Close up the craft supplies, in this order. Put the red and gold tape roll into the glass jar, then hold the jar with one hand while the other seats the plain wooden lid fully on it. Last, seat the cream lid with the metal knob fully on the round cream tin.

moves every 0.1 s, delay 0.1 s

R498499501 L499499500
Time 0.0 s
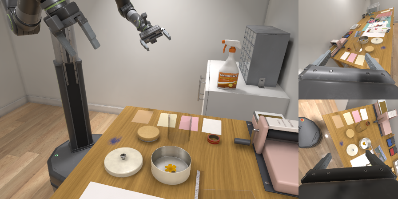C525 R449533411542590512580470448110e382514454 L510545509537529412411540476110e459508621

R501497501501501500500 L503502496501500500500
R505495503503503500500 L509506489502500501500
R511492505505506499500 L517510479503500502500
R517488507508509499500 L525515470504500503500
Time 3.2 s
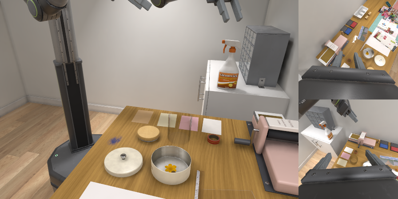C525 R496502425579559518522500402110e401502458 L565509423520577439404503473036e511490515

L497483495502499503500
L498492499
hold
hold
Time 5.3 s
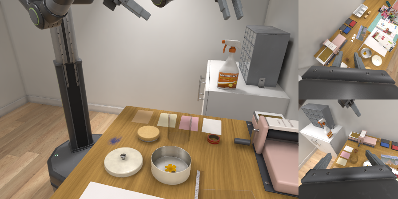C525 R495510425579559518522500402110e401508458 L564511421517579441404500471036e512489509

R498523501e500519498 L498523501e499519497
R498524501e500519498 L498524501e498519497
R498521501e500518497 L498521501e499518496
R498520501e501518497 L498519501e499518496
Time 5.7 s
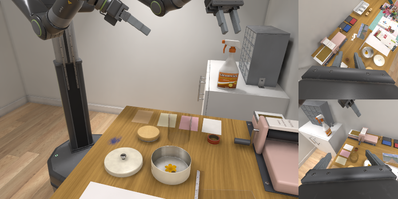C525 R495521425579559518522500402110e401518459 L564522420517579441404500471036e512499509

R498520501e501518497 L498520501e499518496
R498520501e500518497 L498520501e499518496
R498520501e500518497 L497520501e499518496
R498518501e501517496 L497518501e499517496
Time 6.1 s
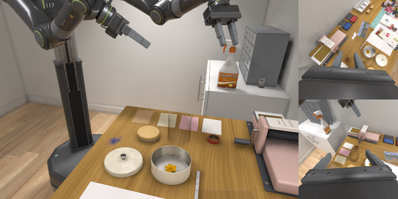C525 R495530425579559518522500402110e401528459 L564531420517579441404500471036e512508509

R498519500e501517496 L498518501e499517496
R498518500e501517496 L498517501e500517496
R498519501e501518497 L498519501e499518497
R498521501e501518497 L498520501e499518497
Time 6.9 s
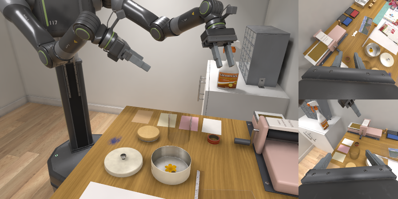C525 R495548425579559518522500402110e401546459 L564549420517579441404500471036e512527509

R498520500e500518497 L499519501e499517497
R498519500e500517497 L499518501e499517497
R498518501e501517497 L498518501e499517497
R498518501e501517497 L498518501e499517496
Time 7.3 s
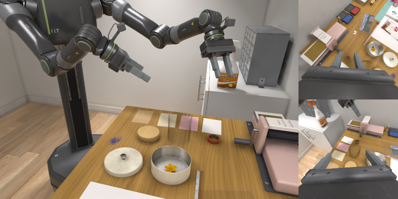C525 R495557425579559518522500402110e401555459 L564558421517579441404500471036e512536509

R498520501e501518497 L498519501e499518497
R499520501e501518497 L498519501e499518497
R499520501e501518497 L498519500e499518497
R498520501e500518497 L498520500e499518497
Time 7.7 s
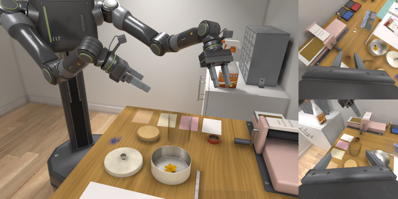C525 R495566425579559518522500402110e401564459 L564568421517579441404500471036e512545509

R498519501e500518497 L498519501e499518497
R498518500e501518497 L498518501e499518497
R498519500e501518497 L498518501e500518497
R499519501e500518497 L499519501e499518497
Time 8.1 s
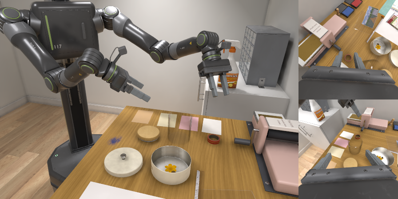C525 R495575425579559518522500402110e401573458 L564577420517579441404500471036e512554509

R499520501e501518498 L499520501e499518497
R499521501e500518498 L498520501e499518497
R498519501e500518498 L498518501e499518497
R498519501e500518497 L498518501e499518497
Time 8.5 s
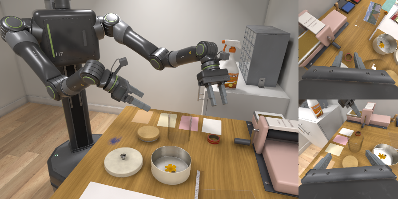C525 R495585425579559518522500402110e401582459 L564586421517579441404500471036e512563509

R498518500e500518497 L498518501e499518497
R499519500e500518497 L498519500e499518497
R499520501e501518497 L499519500e499518497
R498519501e501518498 L499518501e500518497
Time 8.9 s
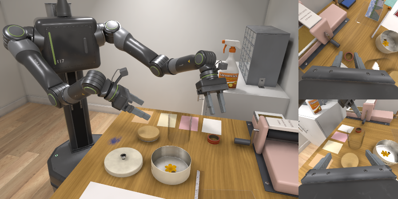C525 R495593425579559518522500402110e401591458 L564595420517579441404500471036e512572509

R498516501e501517497 L499515501e500517497
R498512500e501515496 L498512501e500515497
R499509500e501510496 L498509501e500511497
R499506501e501506498 L498506501e499506497
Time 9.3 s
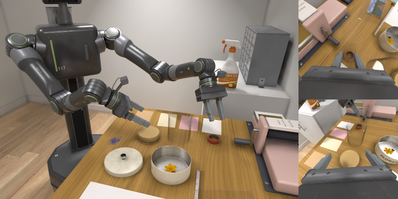C525 R495600425579559518522500402110e401600458 L564602421517579441404500471036e512580509

R498504501 L498503501
hold
hold
L499499500
hold
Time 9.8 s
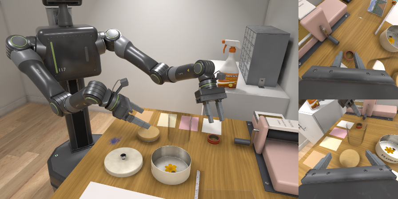C525 R495602425579559518522500402110e401602458 L563603421517579441404500471036e512582509

hold
L500506500
L503515498
L506524497
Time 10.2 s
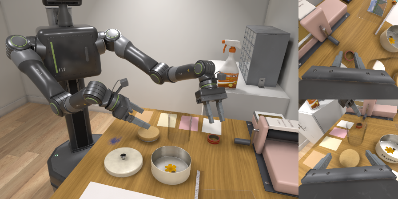C525 R495602425579559518522500402110e401602458 L564604420517579441404500471036e512582509

L508528496499500499500
L505526497
R499499501 L501520499
L499514500500500500500
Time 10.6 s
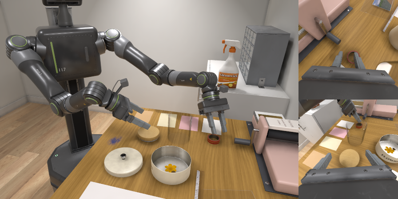C525 R495602425579559518522500402110e401602458 L567616418518579441404500472036e510583507

L498510501
L498505501
hold
hold
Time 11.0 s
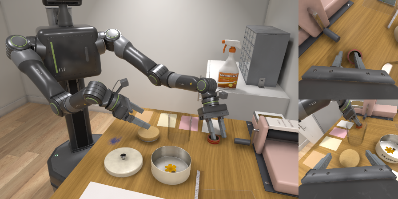C525 R495602425579559518522500402110e401602458 L568621418517579441404500472036e510583506

hold
hold
hold
L499498502
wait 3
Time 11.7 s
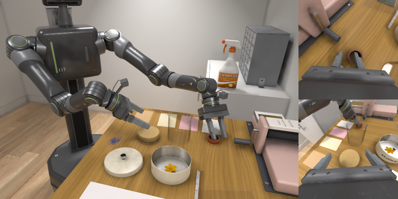C525 R495602425579559518522500402110e401602458 L568621418517579441404500472036e510583506

L498498501500500500496
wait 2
L498499501500500500496
hold
L498498501500500499496
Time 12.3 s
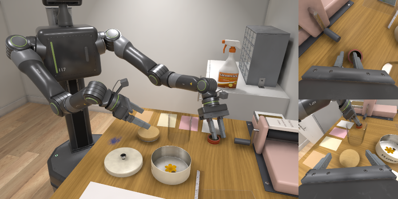C525 R495602425579559518522500402110e401602458 L568621418517579441404500472028e510583506

hold
L498499501500500500496
hold
L498498501500500500496
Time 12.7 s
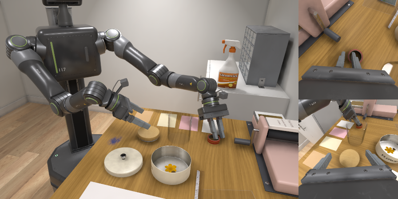C525 R495602425579559518522500402110e401602458 L568621418518579441404500472020e510583506

hold
L498498501500500500496
hold
L498499501500500500497
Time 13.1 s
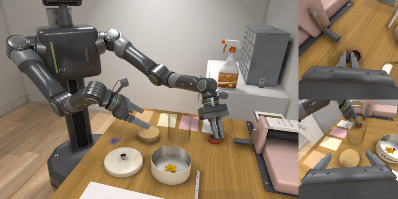C525 R495602425579559518522500402110e401602458 L568621418517579441404500472012e510583506

hold
L498499502500500500497
hold
hold
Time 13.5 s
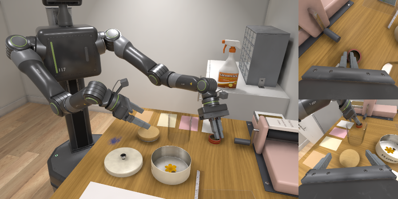C525 R495602425579559518522500402110e401602458 L568621418517579441404500472008e510583506

L498494501
L498485501
L498471501
L498458501
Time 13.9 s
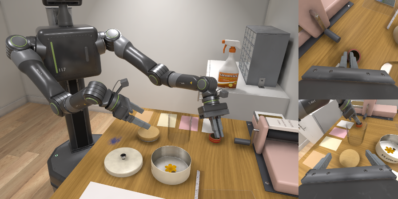C525 R495602425579559518522500402110e401602458 L568619418517579441404500472007e510583506

L495451501500501500500
L490449501501503500500
L480457502502506500500
L466468502504511501500
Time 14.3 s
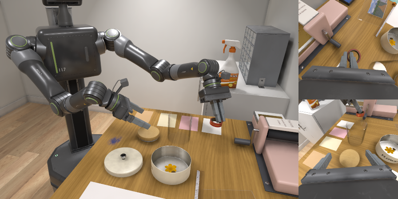C525 R495602425579559518522500402110e401602458 L566599419516579441404500474007e513577506

L456482503506514501500
L451492503507516501500
L450499504507516501500
L452501504506516501500
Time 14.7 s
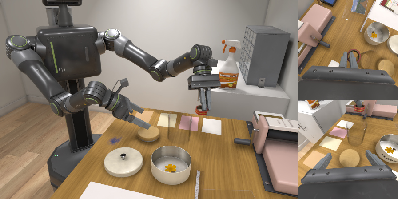C525 R495602425579559518522500402110e401602458 L549590420505584446400501493007e511577505

L459501503506514500500
L469500503504510500500
L481500502502506500500
L492501501501503500500
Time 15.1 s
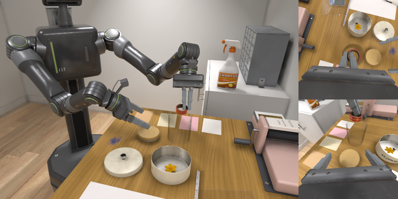C525 R495602425579559518522500402110e401602458 L532590421495588453401501512007e507582502

hold
hold
hold
hold
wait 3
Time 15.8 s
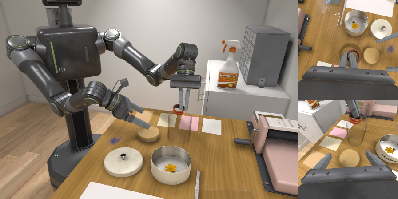C525 R495602425579559518522500402110e401602458 L531591421493588454401500515007e507582502

L499506500503500500500
L499514500507500499500
L498522500511500498500
L498527500514500498500
L498529500514500498500
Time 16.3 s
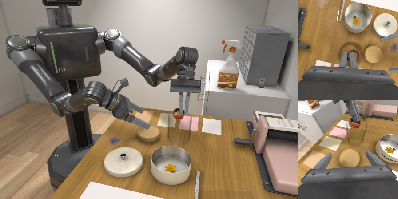C525 R495602425579559518522500402110e401602458 L531597421494593462401500515007e504582499

L498527499512500498500
L498525499511500498500
L498525500510500498500
L498521500509500498500
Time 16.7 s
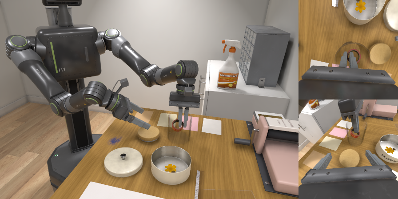C525 R495602425579559518522500402110e401602458 L530610420496598481401499515007e499579492

L499515500507500498513
L498507500
L498502502501500500500
hold
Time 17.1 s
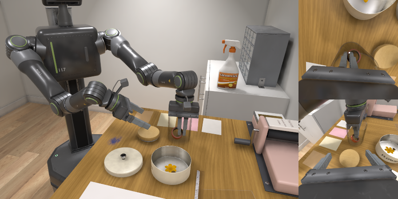C525 R495602425579559518522500402110e401602458 L530617420498600492401500515007e496576488

hold
hold
hold
hold
L498488502497500500503
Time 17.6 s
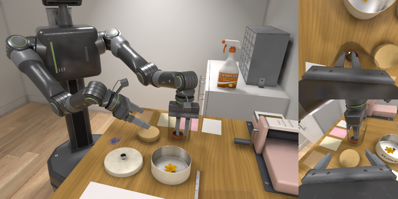C525 R495602425579559518522500402110e401602458 L530617420498600492401499515020e496576488

L496477502493500500514
L495466504488500501500
L494458505485500502535
L495458504483500503500
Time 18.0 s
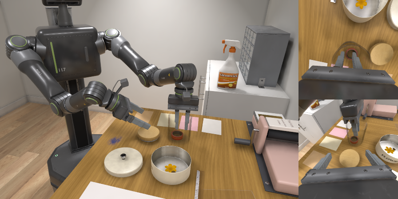C525 R495602425579559518522500402110e401602458 L529608421498598481401501515032e499580492

L496464502482500503526
L497475502482501503500
L498483504482501503528
L499491507483502503500
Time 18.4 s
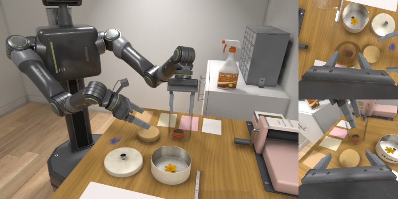C525 R495602425579559518522500402110e401602458 L528594422494590456401500515062e505584501

L500495509483503503540
L500498509482503503500
L500499508482503503540
L500502508482503503540
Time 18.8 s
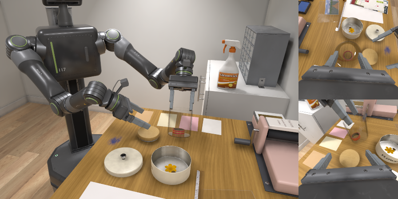C525 R495602425579559518522500402110e401602458 L529592425487574434402500519063e511592516

L500504508483503503540
L501508507483503504540
L501510506482503504540
L500512505483502504540
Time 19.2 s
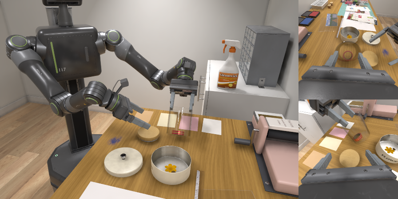C525 R495602425579559518522500402110e401602458 L529594428480553418403500524064e512600531

R499501501 L500513502484502504540
R502509501499500501500 L498516494487501503540
R505519501 L496520487491500502540
R507527500500500501500 L495525482495500502540
